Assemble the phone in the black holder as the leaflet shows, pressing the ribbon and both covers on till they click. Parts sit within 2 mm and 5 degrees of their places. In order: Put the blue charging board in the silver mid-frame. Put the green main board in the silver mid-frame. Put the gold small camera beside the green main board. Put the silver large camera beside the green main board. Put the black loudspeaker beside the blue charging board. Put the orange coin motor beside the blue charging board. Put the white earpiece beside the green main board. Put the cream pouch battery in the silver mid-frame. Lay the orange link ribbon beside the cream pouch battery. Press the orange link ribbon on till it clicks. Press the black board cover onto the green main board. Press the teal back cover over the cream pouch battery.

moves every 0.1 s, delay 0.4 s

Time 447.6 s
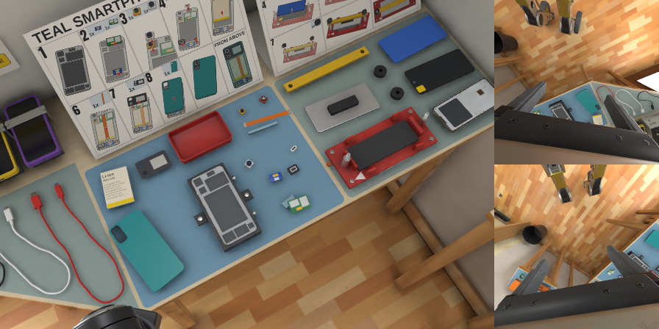C567 R553669244500600500402500519110e620620219 L472679255500600500402500518110e412608218

hold
B502500503
B507500512
B515500524
B522501536
L499501501 B529501547
R499500501 B534502556
L499500500 B539502564
B543503571
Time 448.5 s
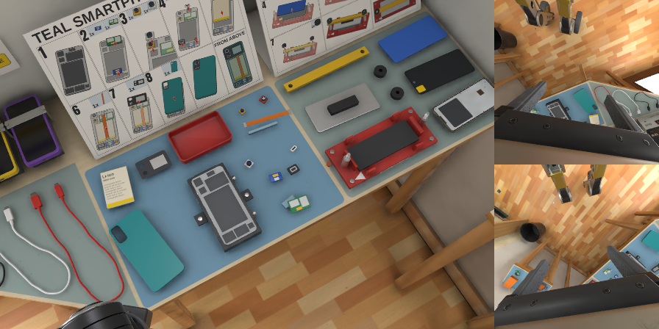C567 R550669249500600500401500514110e619620225 L468679257500600500401500513110e411608217

B546503576
B548503578
R499500500 B548503579
B548504578
B546504575
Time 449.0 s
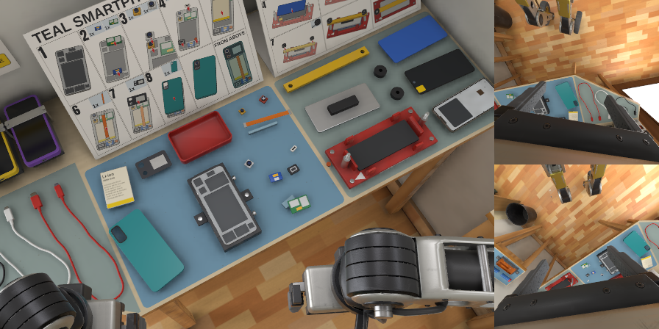C567 R531669274500600500400500491110e605620264 L450679263500600500400500490110e403609212

B543503570
B538502564
B533502556
B528501546
B522501535
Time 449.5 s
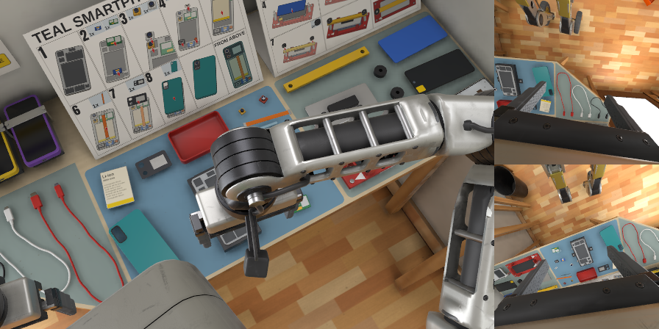C567 R500669299500600500407500463110e574620310 L426679265500600500407500462110e396609202

R501500500 B514500524
L501500500 B507500512
R502500499
hold
hold
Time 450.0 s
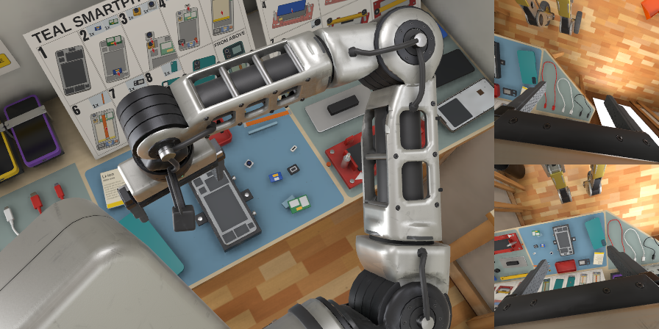C567 R478669309500600500415500447110e546620335 L411679263500600500415500447110e392609195

hold
R503505503
R507512507500501500460
R513523512500503500460
R519531517500504500460
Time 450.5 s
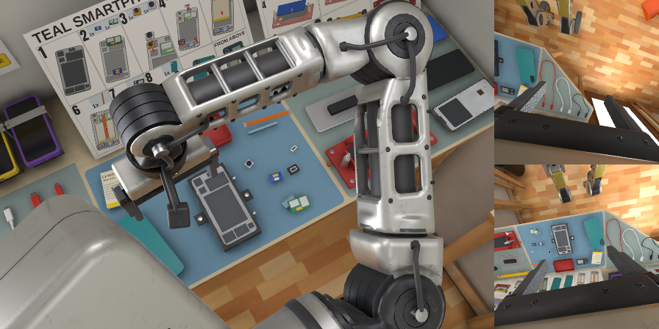C567 R477669309500600500416500446110e544620338 L410679263500600500416500446110e392608194

R523538520500504500468
R525541522500504500500
R525543523500504500500e532523501
R525543523500504500500e530520498
R525542523500504500500
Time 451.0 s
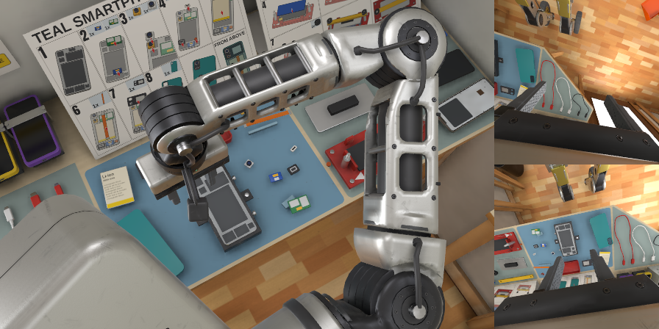C567 R484680315500600500413500450038e550626340 L410679263500600500416500446110e392609194

R525542523501505500500
R526542523501505500500
R526542523500504500500
R525542523500504500500
R525543523500505500500
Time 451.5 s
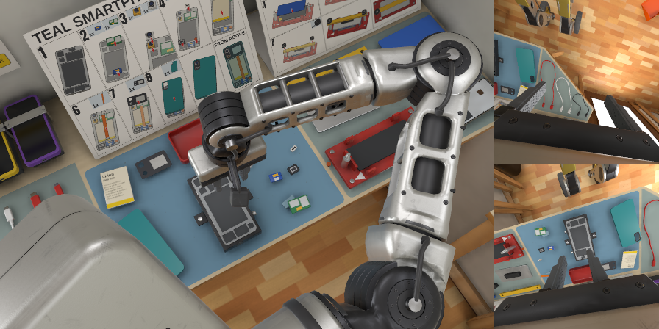C567 R497703328500600500410500457038e566639340 L410679263500600500416500446110e392609194

R524543522501505500500
R523541521501504500500
R518535517500503500500e505508497
R513528512500502500500
R507517506
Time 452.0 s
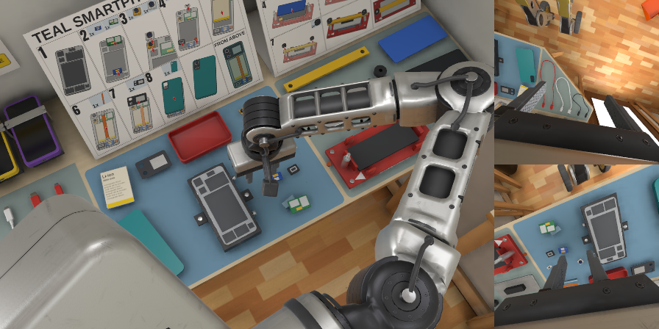C567 R511726340500600499406500465038e579649336 L410679263500600500416500446110e392609194

R503509502
hold
R499501500
hold
R500500500
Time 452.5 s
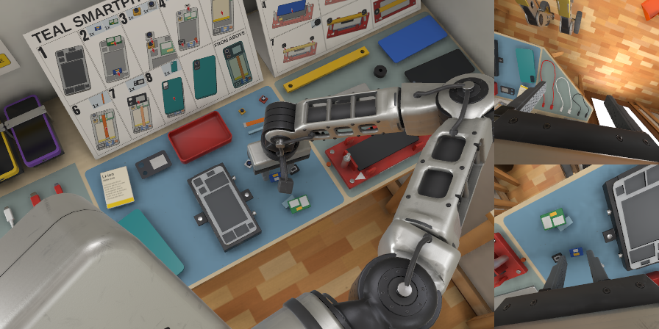C567 R518741346500600500405500468038e582654334 L410679263500600500416500446110e392608194

hold
R500504499500501500500
R500508499
R500509500
R500507500
R500505499
